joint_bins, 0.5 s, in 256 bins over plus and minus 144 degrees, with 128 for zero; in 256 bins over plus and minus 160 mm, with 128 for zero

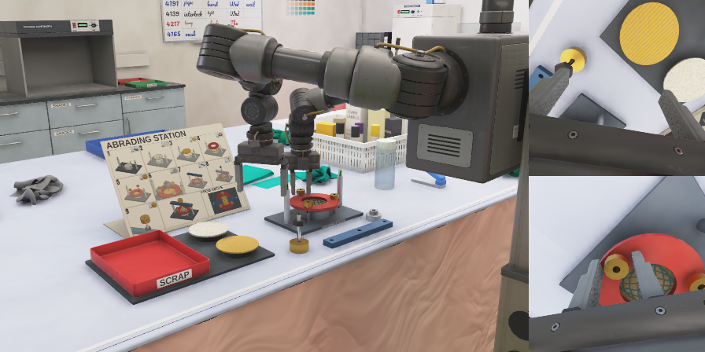R joints 84 -16 -133 24 -64 34 -3, 652 -48 76, 0 0 -100, -58 -81 0, 37. L joints 102 31 -114 103 -70 6 98, 519 234 172, 0 0 -100, 90 44 0, 110. Torso joints 788. Base. Camera -500 1137 596, 72 -64 -28, -67 -74 -2

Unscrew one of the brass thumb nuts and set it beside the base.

128 128 127 128 128 129 184 86 128 128 128 128 128 128 128 255 128 128 128 128
